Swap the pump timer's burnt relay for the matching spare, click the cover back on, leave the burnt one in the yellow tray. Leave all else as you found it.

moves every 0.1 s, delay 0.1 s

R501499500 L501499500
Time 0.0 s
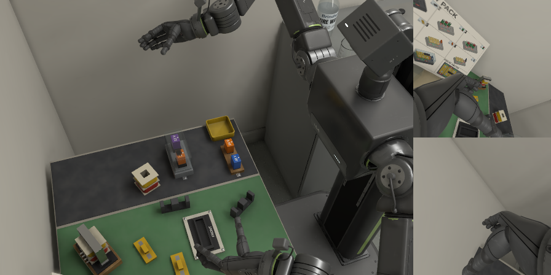C552 R464682464432523430435526571080t513490603i518589604m503590605r489590602l476588586e550668540 L505708346456519588582469548081t513510603i518411604m503411605r489410602l476412586e600744313

R501497501 L501497501
R501492501e499492499 L501491501e499492500
R501483501e499483500 L501483501e500484500
R501474500e499474499 L501474500e500475500
R502466500e501469499 L502466500e498469499
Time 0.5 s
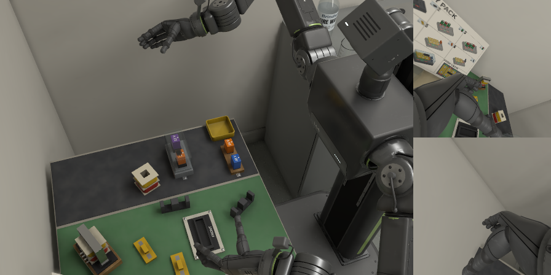C552 R464680464433523430435526571080t513490603i518589604m503590605r489590602l476588586e550666540 L505706346456519588582469548081t513510603i518411604m503411605r489410602l476412586e600742313

R502465500e501468498 L501465500e497468499
R502466501e501469499 L501467500e497469500
R501468501e500470499 L501469500e499470500
R501471501e499471500 L501471501e500472500
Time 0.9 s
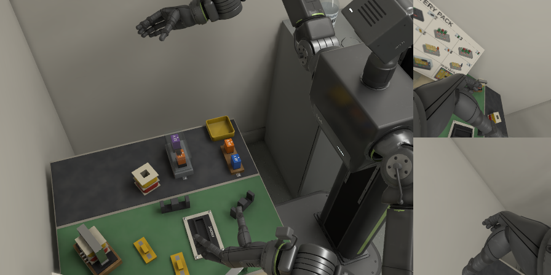C552 R464670464433523430435526571080t513490603i518589604m503590605r489590602l476588586e550656539 L505696346456519588582469548081t513510603i518411604m503411605r489410602l476412586e599732313

R501472500e499471499 L501471501e500472500
R501472500e499472499 L501471501e499472500
R501473500e499472499 L501472500e500473500
R501475501e498474500 L501475500e501475501
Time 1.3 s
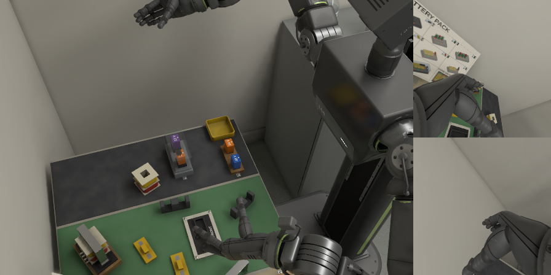C552 R464661464433523430435526571080t513490603i518589604m503590605r489590602l476588586e550647539 L505687346456519588582469548081t513510603i518411604m503411605r489410602l476412586e599723313

R501482501e497478501 L501482500e503480502
hold
hold
hold
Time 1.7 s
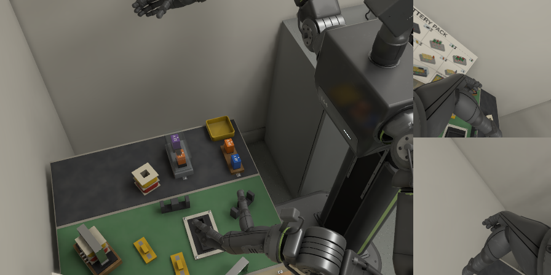C552 R464655464433523430435526571080t513490603i518589604m503590605r489590602l476588586e550640540 L505681346456519588582469548081t513510603i518411604m503411605r489410602l476412586e600716313

R501498500
hold
hold
hold
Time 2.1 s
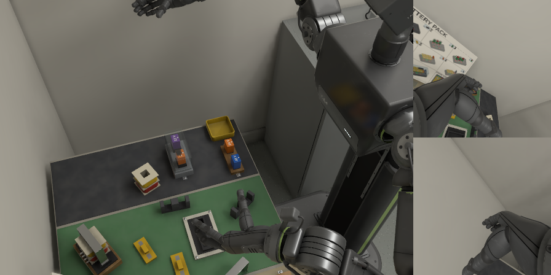C552 R464654464433523430435526571080t513490603i518589604m503590605r489590602l476588586e550640540 L505681346456519588582469548081t513510603i518411604m503411605r489410602l476412586e600716314

B497502500
B487507500
B472514500
B459519499
B455522499
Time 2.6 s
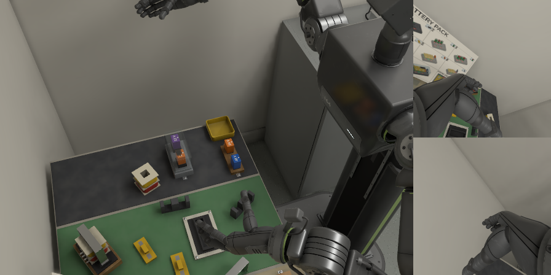C552 R467655464433524430435527571080t513490603i518589604m503590605r489590602l476588586e556640539 L508681345456519588582468548081t513510603i518411604m503411605r489410602l476412586e606716313

B458520499
B469515500
B485507500
L492502502
